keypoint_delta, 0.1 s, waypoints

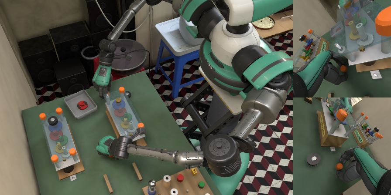R -189 1061 904, 0 100 0, -27 0 -96, 33, tips 15 23 124, 24 71 125, 6 71 125, -10 40 66, -22 39 59. L -139 1063 580, 1 100 0, 69 -1 -72, 34, tips 15 -23 124, 24 -71 125, 6 -72 125, -10 -40 66, -22 -39 59. Base. Camera 1085, 0 77 63, 100 0 0

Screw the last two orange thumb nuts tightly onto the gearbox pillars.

R500508500497500492503500508t500503500i500497500m500498500r500500499l500499499 L500507500494499506507499492t500497500i500503500m500503500r500500500l500500500 B500500500
